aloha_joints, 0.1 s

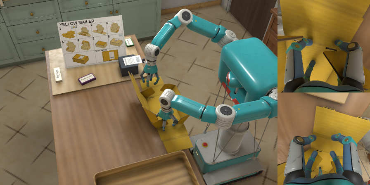R joints 117 52 -117 78 -48 57 65, 587 -206 50, 14 21 -97, -84 54 0, 55, tips 0 -34 123, 35 0 123, 0 34 123, -34 0 123. L joints 96 27 -75 54 -86 91 106, 590 96 15, 0 0 -100, 50 86 0, 75, tips 0 45 123, 45 0 123, 0 -44 123, -45 0 123. Torso joints 323. Base. Camera 986 1001 1329, -18 -66 -73, -96 28 -2
[1.680, 0.464, -1.301, 0.938, -1.500, 1.594, 1.856, 0.60, 0.000, 0.045, 0.123, 0.045, 0.000, 0.123, 0.000, -0.044, 0.123, -0.045, 0.000, 0.123, 2.044, 0.904, -2.049, 1.361, -0.842, 0.993, 1.127, 0.44, 0.000, -0.034, 0.123, 0.035, 0.000, 0.123, 0.000, 0.034, 0.123, -0.034, 0.000, 0.123, 0.323, 0.000, 0.000, 0.000]

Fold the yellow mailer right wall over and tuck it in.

[1.665, 0.462, -1.311, 0.948, -1.509, 1.580, 1.864, 0.57, 0.000, 0.045, 0.123, 0.048, 0.000, 0.124, 0.000, -0.041, 0.123, -0.042, 0.000, 0.123, 2.009, 0.904, -1.997, 1.340, -0.913, 1.085, 0.789, 0.44, 0.000, -0.035, 0.123, 0.034, 0.000, 0.123, 0.000, 0.035, 0.123, -0.035, 0.000, 0.123, 0.322, 0.000, 0.000, 0.000]
